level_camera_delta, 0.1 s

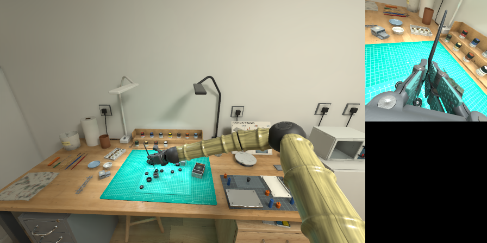R -195 556 738, -67 51 54, 63 -1 78, 7. Base. Camera 646, 0 38 93, 100 0 0

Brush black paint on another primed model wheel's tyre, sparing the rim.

R500502499500500500493 B500500500
